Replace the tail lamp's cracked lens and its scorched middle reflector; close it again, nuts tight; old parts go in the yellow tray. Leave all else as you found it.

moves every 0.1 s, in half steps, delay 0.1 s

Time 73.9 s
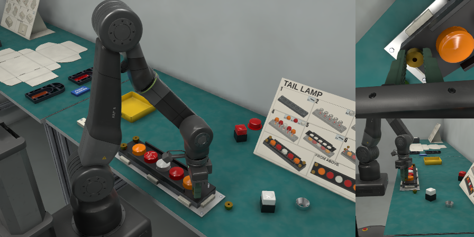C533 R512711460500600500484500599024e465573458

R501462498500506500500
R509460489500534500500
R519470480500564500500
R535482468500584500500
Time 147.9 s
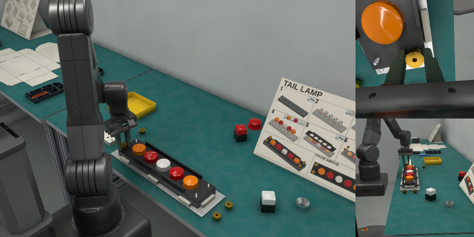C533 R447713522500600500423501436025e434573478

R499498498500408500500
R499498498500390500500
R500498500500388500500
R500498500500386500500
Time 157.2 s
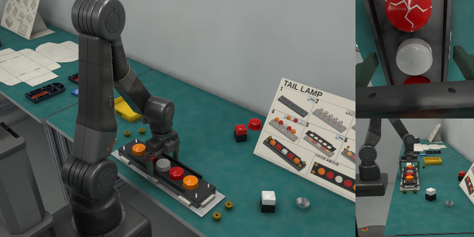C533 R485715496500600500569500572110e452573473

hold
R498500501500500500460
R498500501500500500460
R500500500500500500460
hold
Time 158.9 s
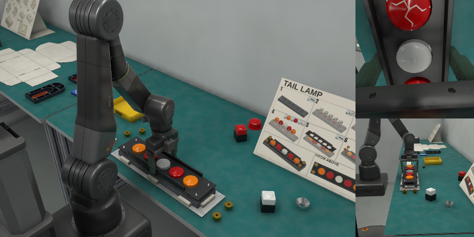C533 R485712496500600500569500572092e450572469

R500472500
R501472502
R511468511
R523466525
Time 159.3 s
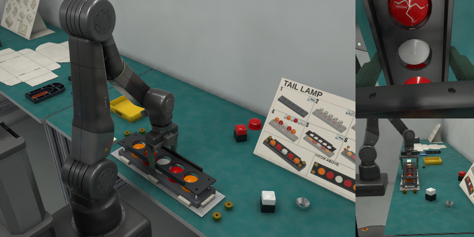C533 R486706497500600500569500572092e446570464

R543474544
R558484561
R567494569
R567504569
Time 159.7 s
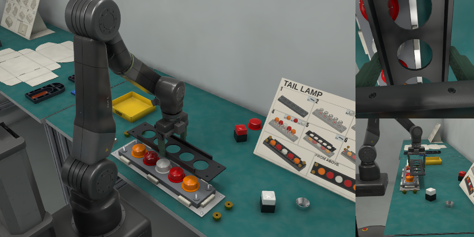C533 R497702509500600500569500572092e452572470

R561524562
R555544556
R538558539
R522562521
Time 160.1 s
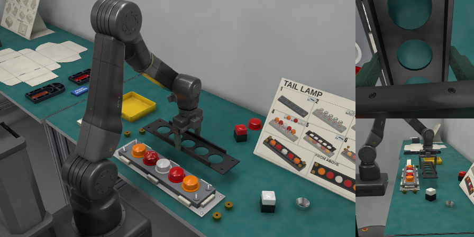C533 R508709520500600500569500572092e461578481

R508550508
R502534501
R498516499
hold
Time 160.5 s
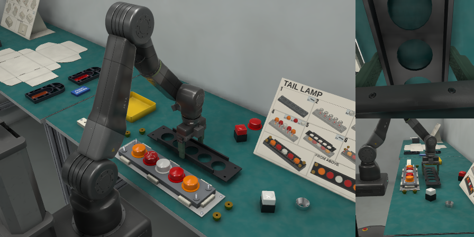C533 R510719522500600500569500572092e468583491

hold
R500496500
R500498500
R499510498
R499520498
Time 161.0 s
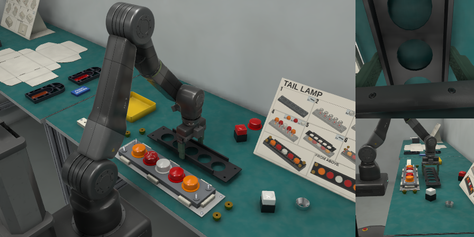C533 R510720522500600500569500572092e468584492

R499520498
R498514499500500500514
R498506499
hold
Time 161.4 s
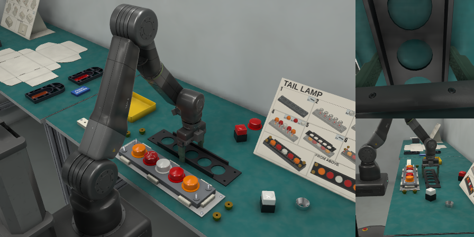C533 R510724522500600500569500572092e470586494

R499500498
hold
hold
hold
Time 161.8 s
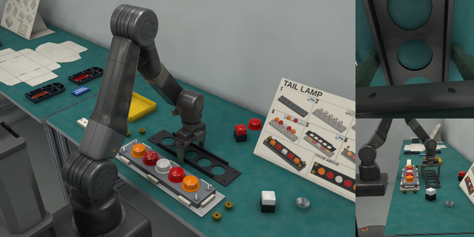C533 R510724522500600500569500572106e470586494

hold
hold
hold
R498498499
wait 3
R498476499
R498452499500500500462
R495432495
R488424493
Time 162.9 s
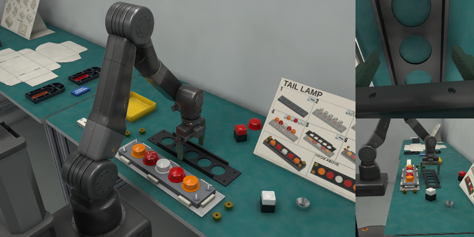C533 R510717522500600500569500572106e468584491

R470420488
R449424479
R428442470
R415466463
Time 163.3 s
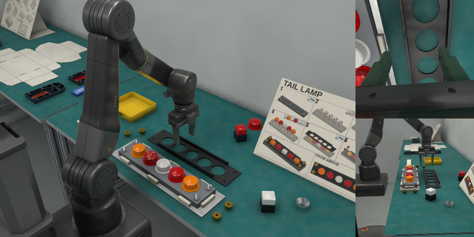C533 R502701519500600500569500572068e457575478

R408486461
R406500461
R414512466
R428518470
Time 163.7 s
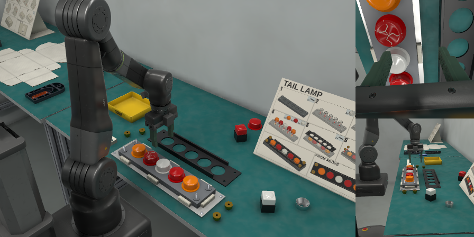C533 R482699511501600500569499572068e444570465

R453524480
R474524488
R491518496
R498510499
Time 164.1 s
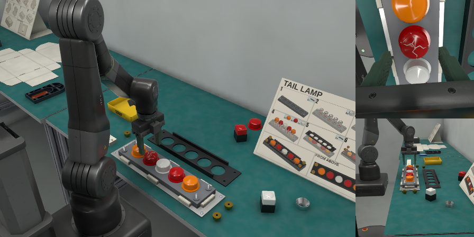C533 R473704507500600500569500572068e441570462

hold
hold
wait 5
R502516499
R502532501
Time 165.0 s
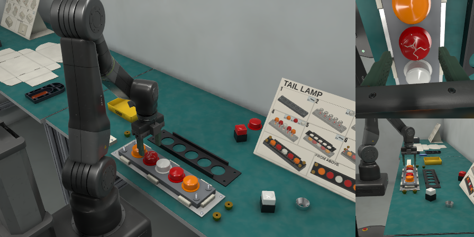C533 R473704507500600500569500572068e442570464

R501540502
R500538500
R499530498
R499520498
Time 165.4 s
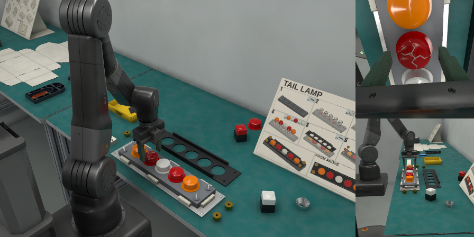C533 R473712508500600500569500572068e445572473

R499510498
hold
hold
R500498500500500500477
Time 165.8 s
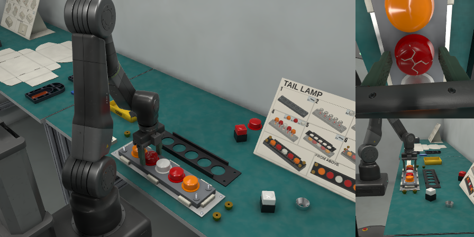C533 R473715507500600500569500572068e446573476

hold
hold
hold
hold
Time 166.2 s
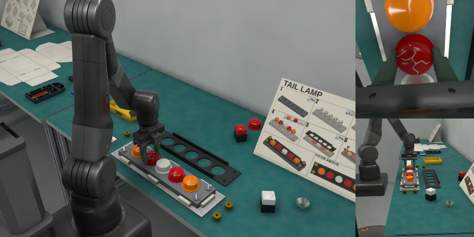C533 R473715507500600500569500572049e446573476

hold
R499484498500500500495
R499468498
R500456500
R499454504500502500500
R490458530500512500500
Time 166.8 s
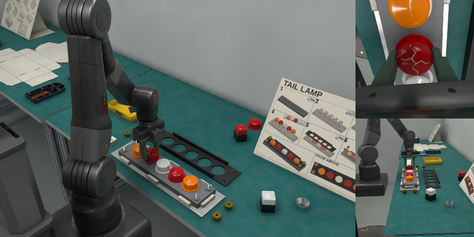C533 R473709507500600500569500572049e443571469

R482462561500522500500
R474472588500526500500
R470482602501528502500
R468490608501528502500
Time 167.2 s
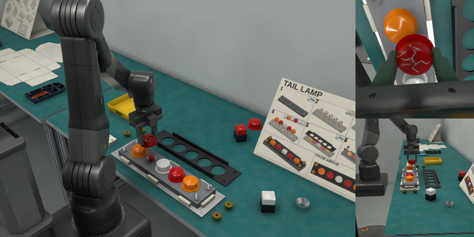C533 R469701522501600500580500560049e441571471

R468494608501528502500
R468496608500528500500
R468498608502526499500
R467500607502526499500
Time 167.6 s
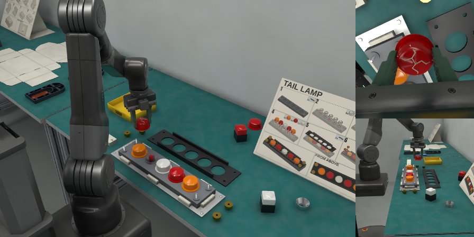C533 R463700543500600499590500544049e440575482

R469500606501526502500
R469502606501526502500
R469504606502526499500
R469506606502528499500
